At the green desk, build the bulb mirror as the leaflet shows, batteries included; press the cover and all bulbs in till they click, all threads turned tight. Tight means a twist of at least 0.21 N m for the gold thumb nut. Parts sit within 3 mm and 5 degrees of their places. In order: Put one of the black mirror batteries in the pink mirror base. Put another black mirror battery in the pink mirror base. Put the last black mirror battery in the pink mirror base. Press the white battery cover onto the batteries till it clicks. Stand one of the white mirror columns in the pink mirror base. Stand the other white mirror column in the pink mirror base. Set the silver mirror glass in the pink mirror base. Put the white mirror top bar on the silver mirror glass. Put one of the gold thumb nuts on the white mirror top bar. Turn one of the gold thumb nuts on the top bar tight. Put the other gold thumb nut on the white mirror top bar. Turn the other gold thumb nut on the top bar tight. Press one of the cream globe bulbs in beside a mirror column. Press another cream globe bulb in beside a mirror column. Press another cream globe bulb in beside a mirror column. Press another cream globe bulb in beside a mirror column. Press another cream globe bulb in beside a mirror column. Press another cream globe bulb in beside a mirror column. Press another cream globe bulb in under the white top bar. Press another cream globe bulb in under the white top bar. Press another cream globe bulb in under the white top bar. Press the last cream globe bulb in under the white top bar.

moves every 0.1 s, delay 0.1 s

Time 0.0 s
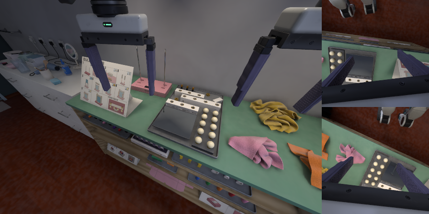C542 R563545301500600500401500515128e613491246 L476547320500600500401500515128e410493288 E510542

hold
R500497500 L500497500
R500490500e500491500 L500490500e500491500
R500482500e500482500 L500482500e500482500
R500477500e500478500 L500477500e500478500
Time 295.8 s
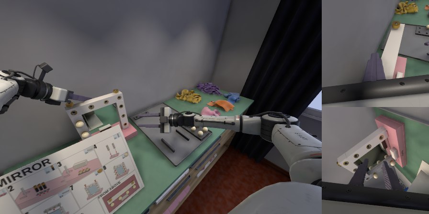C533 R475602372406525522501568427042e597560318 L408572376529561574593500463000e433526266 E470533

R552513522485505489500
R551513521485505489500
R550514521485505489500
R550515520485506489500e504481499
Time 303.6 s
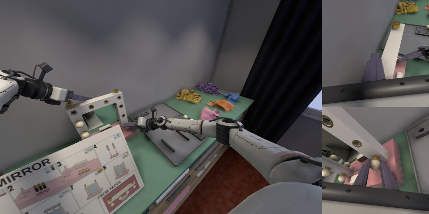C533 R443624383412538530548576544030e562576324 L408572376529561574593500463000e433526266 E470533

hold
hold
R498500503
R495500506
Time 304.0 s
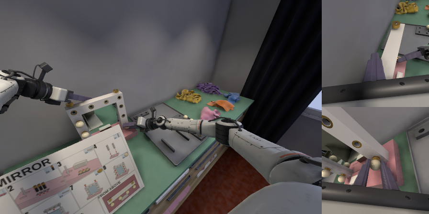C533 R443624384412538530548576544030e562576324 L408572376529561574593500463000e433526266 E470533

R494500506
R493500508
R493500508
hold
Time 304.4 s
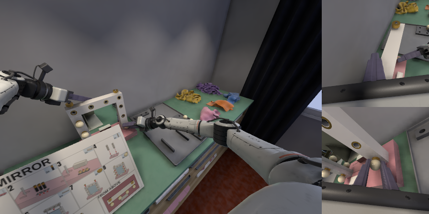C533 R442624384412538528547576544030e560577324 L407572376529561574593501463000e432526267 E470533

hold
hold
R496500505
R498500503
R500500500
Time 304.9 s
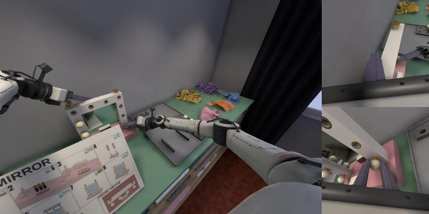C533 R442624384412538529547576544030e560577324 L407572376529561574593500463000e433526266 E470533

R501500498
R501500498499501500500
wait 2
R502500498499500500512
hold
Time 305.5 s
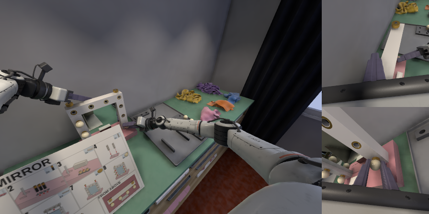C533 R442624384412537530547576544030e561577323 L407572376529561574593500463000e433525266 E470533

hold
R502500498
hold
hold
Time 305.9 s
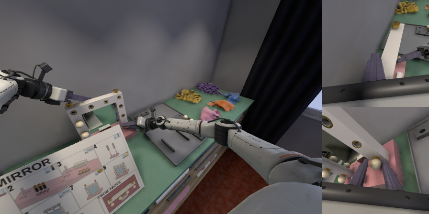C533 R443624384412537530547577544042e562576324 L407572376529561574593500463000e433526266 E470533

R506498498
R516494495
R528488494498500499500
R537483497494500498500
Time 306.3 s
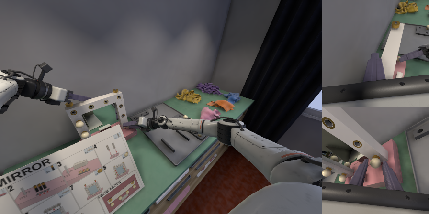C533 R448622382412538530548577543042e569572325 L407572376529561574593500463000e433526266 E470533

R541478500490500497500
R544476500488500496500
R545475499487501494500
R546476498487502493500
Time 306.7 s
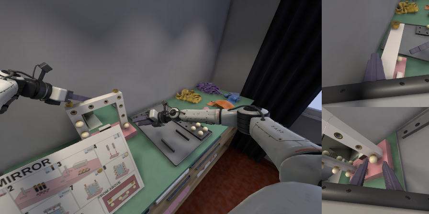C533 R468611382416548524553579529042e584557325 L407572376529561574593500463000e433526266 E470533

R546476497487502492500
R547477495487503492500
R547479495486503491500
R546482496486503489500
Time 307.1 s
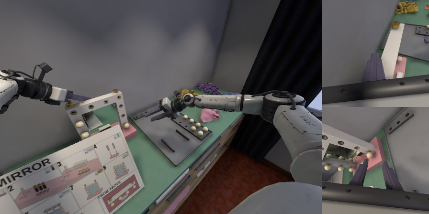C533 R486603381422560519562577513042e596545321 L407572376529561574593500463000e433526266 E470533

R545486498486503488500
R543490499486502488500
R541493500486502487500
R539497501486501487500
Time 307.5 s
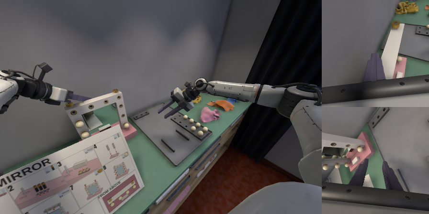C533 R505597380434575508575566495042e600539319 L407572376529561574593500463000e433526266 E470533

R537502503487501487500
R536506505487501486500
R536510505487501486500
R537514505488500486500e477494512
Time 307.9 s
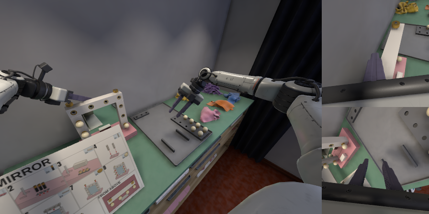C533 R522598381450586494586548482042e593537322 L407572376529561574593500463000e433526266 E470533

R538519505489500485500
R539521504490500485500
R542527501490501485500
R544530499490502486500
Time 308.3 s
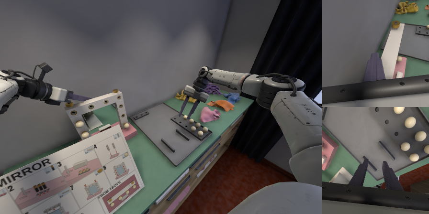C533 R539607383469593479594526476042e583538327 L407572376529561574593500463000e433526266 E470533

R545531496492502487500
R544531493494502488500
R538526492496502490500
R528519493497502493500
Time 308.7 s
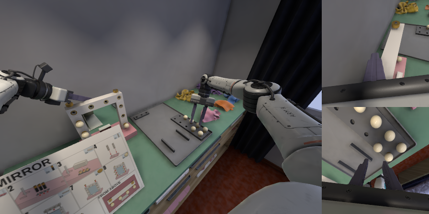C533 R558620381485594469596505471042e578544329 L407572376529561574593500463000e433526266 E470533

R517512495498502496500
R507505498
R502501500
R500500500
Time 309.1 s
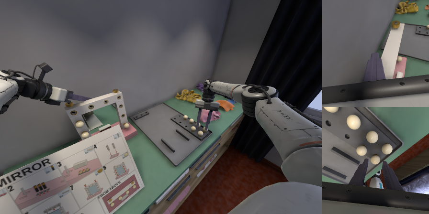C533 R564624379489594467595500469042e579546329 L407572376529561574593500463000e433526266 E470533

hold
hold
R499507498
R498515495
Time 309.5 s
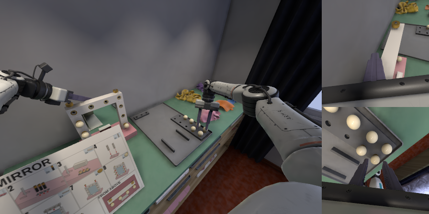C533 R564625379490594467595500469042e579546329 L407572376529561574593500463000e433526266 E470533

R498518494501500500500
R498516495
R498515495
R498514496
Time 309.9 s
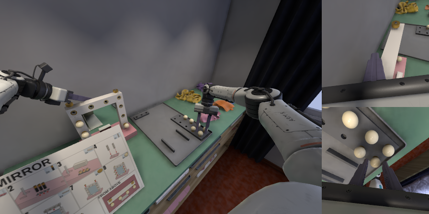C533 R563632377490594468595500469042e582548327 L407572376529561574593500463000e433526266 E470533

R499508497
hold
hold
R500500501500500500460
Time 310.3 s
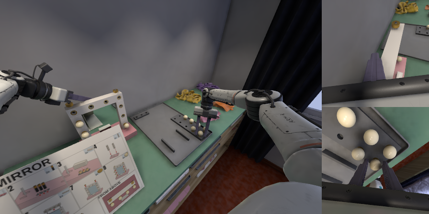C533 R563635376490594468595500469042e583548327 L407572376529561574593500463000e433526266 E470533

R500500501500500500460
R499500500500500500460
hold
R500500500500500500490
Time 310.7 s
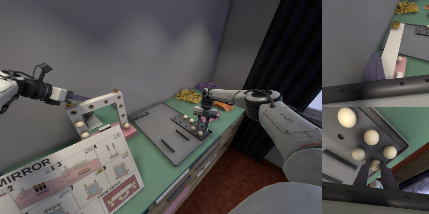C533 R562635376490594468595500469030e583549327 L407572376529561574593500463000e433526266 E470533

R501500500500500500490
R501500500500500500490
hold
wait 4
R499489500500499501500
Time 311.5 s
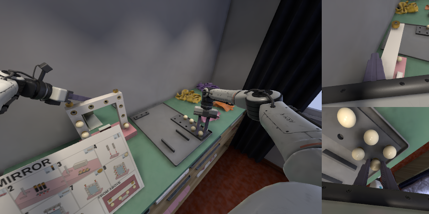C533 R563635376490594468595500469030e583548327 L407572376529561574593500463000e433526266 E470533

R497477501501499502500
R489466505504497505500
R480462508507495508500
R473464506509494511500
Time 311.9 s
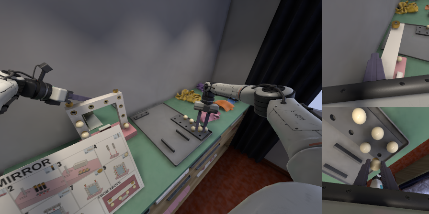C533 R556619378483595475596511475030e588542325 L407572376529561574593500463000e433526266 E470533

R469471501510494513500
R465479497510494514500e523493486
R463485494510494515500e522495485
R461491491510495515500
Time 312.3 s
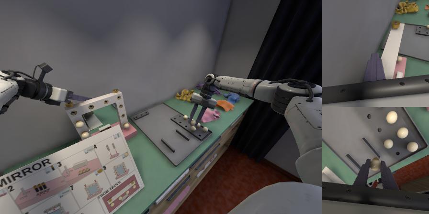C533 R543612377467593486594531486030e598539320 L407572376529561574593500463000e433526266 E470533

R460495489510496516500
R458498487510496516500
R457500486510496516500
R456501486510497515500
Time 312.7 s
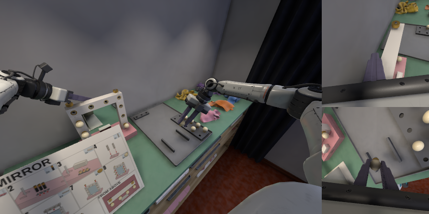C533 R525610371447585497585553498030e605541314 L407572376529561574593500463000e433526266 E470533

R455503485510497515500
R454504486510498516500
R453505487510499516500
R452505488511499515500
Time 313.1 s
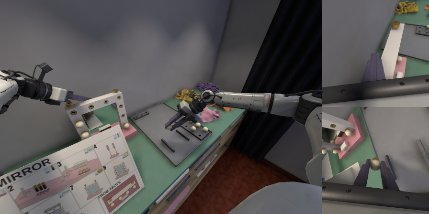C533 R505611365429571506571570510030e607544313 L407572376529561574593500463000e433526266 E470533

R450505490512500515500
R449504493512501515500e486510511
R448503497512502514500
R448501502513503512500
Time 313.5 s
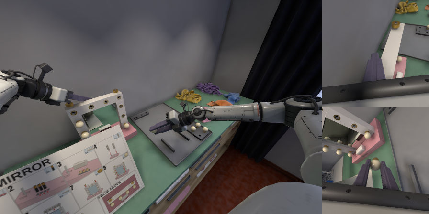C533 R480613361415549519553582524030e601549317 L407572376529561574593500463000e433526266 E470533

R448499507514505511500
R450497515515507510500
R452494522515508508500
R457492530515509505500
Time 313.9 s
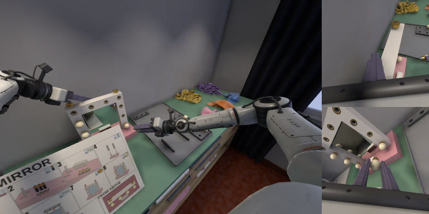C533 R458610368412531536544582537030e584553326 L407572376529561574593500463000e433526266 E470533

R463490534514510503500
R472491530512509501500
R482493523509508500500
R491496513
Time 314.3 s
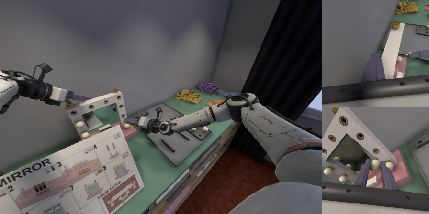C533 R448606379417522551547577544030e568553331 L407572376529561574593500463000e433526266 E470533

R497499505
hold
hold
R496501504500499500500
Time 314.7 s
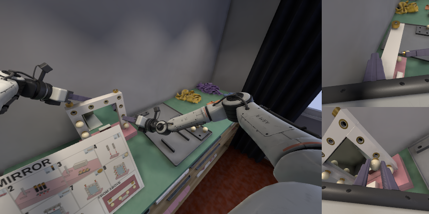C533 R447606380417522551547577544030e566553331 L407572376529561574593500463000e433526266 E470533

R493502508
R492502508500499500500
R494501506
R495500506
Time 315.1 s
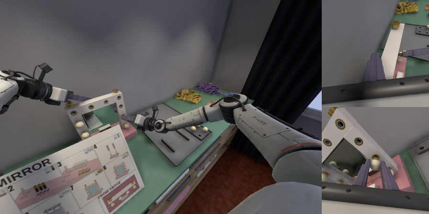C533 R444607383416522550547577545030e564555331 L407572376529561574593500463000e433526266 E470533

R495499505
R497500503
hold
hold
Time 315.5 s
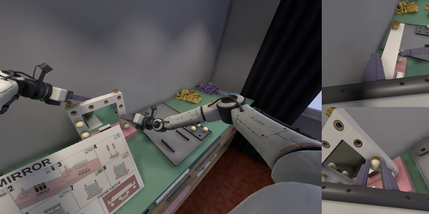C533 R443607384416522550547577544030e562555331 L407572376529561574593500463000e433526266 E470533

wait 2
R497501503
R495501506
R494500507
R493501508
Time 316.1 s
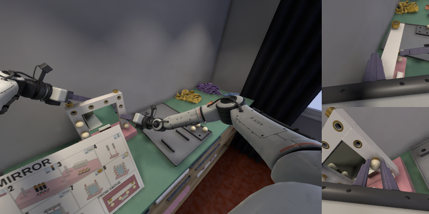C533 R442607385416522550546577544030e561556331 L407572376529561574593501463000e432526267 E470533

R493501508500500500500
hold
hold
R496501505
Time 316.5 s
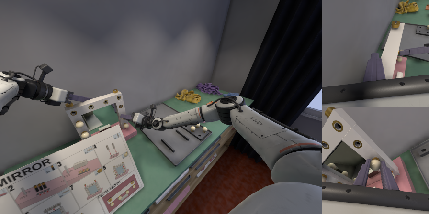C533 R442607385416523549546577544030e561556331 L407572376528561574593501463000e432526267 E470533

R498501502
R500501500
R501501498
R501501498
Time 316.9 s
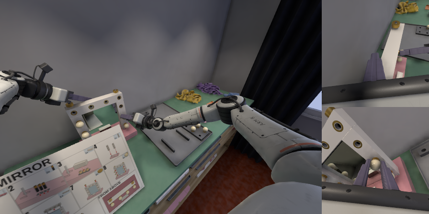C533 R443606385416522550547577544030e562555331 L407572376529561574593500463000e433526266 E470533

hold
hold
R501501498500500500512
hold
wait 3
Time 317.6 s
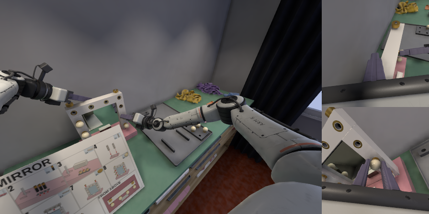C533 R443607384416522550547577544042e562555331 L407572376529561574593500463000e433526266 E470533

hold
R506498497e504492501
R517495490e516488500
R528489495497502501500
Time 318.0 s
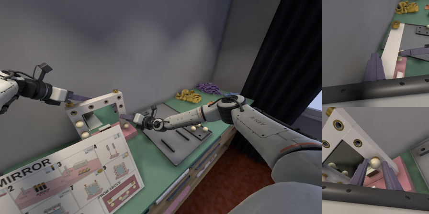C533 R446606382416522550547577544042e565552331 L407572376529561574593500463000e433526266 E470533

R534482511492506502500
R534478523489508505500
R532479525487508508500
R532482524486507510500
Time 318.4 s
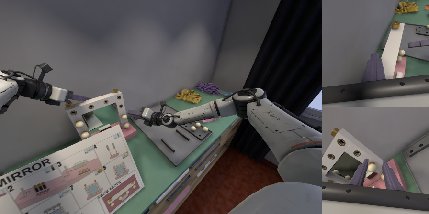C533 R459598388420524554546584530042e578547329 L407572376529561574593500463000e433526266 E470533

R531484521486506511500
R531488518485506511500
R532491515484505510500
R533493513484503509500
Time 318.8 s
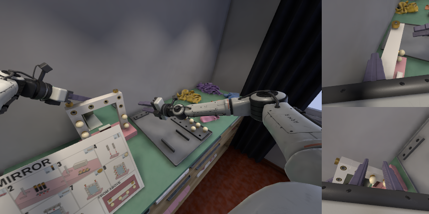C533 R474592398421525556532595503042e589549325 L407572376529561574593500463000e433526266 E470533

R534495511483503507500
R534497509482502505500
R534498506482502504500
R535502505481502502500
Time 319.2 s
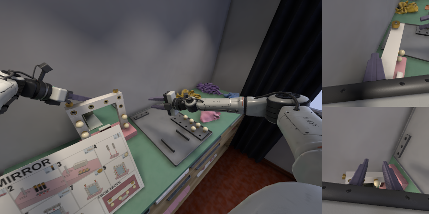C533 R489590402421533551523594476042e597546320 L407572376529561574593500463000e433526266 E470533

R535504503481502500500e511484493
R535506502481501498500
R535509500481501497500
R535510499482502496500
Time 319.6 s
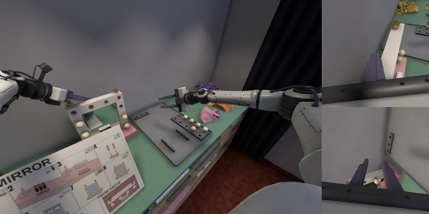C533 R503592403422545543524585453042e601540317 L407572376529561574593500463000e433526266 E470533

R534512498482502494500
R534512497482502494500
R534514496482503494500
R534516495482503493500
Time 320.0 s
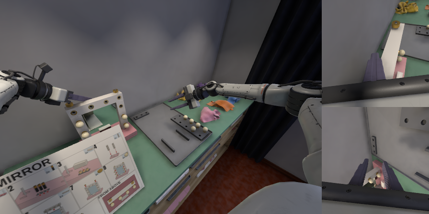C533 R518597401427561531527567431042e602537317 L407572376529561574593500463000e433526266 E470533

R533517494482503493500
R534519493482504493500
R535521491482504493500
R535523489483504493500
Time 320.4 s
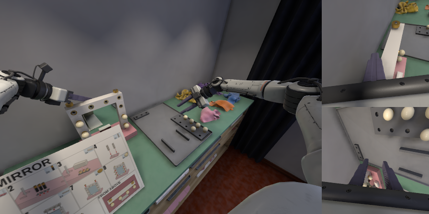C533 R533605399436575516529543414042e599537319 L407572376529561574593500463000e433526266 E470533

R536526488483504494500
R537530486482505495500
R537532484482505496500
R533530485484504498500
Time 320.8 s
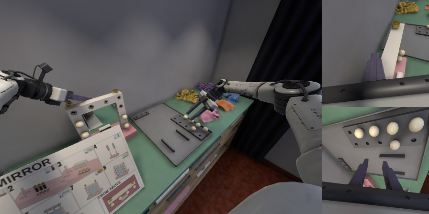C533 R549617393443582499525516404042e593541323 L407572376529561574593500463000e433526266 E470533

R525524488488503499500
R515516492492502499500
R506507497
hold
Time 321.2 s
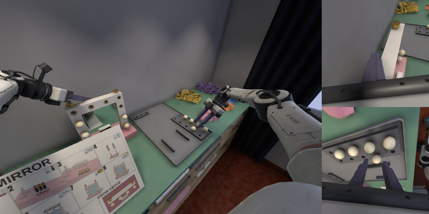C533 R559626388444582488521500402042e587549325 L407572376529561574593500463000e433526266 E470533

hold
R496506499
R492513497
R490515497
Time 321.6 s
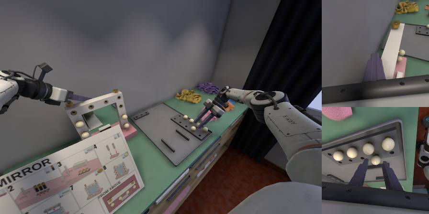C533 R557627388444582488521500402042e587549325 L407572376529561574593500463000e433526266 E470533

R490514498
R490513498
R492512499
R496507500
